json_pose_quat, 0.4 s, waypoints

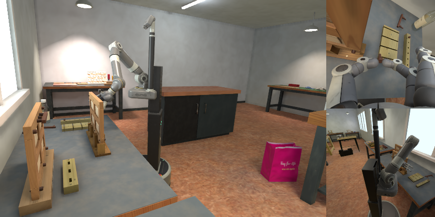R 339 467 195, 64 18 -75, 61 -71 35, 7, tips 0 -17 158, 30 98 176, 0 13 160, -30 98 175. Base. Camera -348 1955 567, 9 -97 -22, -99 -10 5
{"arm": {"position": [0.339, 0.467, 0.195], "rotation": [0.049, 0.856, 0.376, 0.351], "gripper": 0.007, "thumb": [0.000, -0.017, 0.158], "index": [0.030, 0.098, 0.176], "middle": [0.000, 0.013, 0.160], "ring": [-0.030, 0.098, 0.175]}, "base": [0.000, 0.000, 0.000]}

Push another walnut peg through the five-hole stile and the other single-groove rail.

{"arm": {"position": [0.234, 0.563, 0.234], "rotation": [0.057, 0.778, 0.398, 0.483], "gripper": 0.000, "thumb": [0.000, -0.012, 0.155], "middle": [0.000, 0.004, 0.155], "ring": [-0.030, 0.099, 0.175]}}
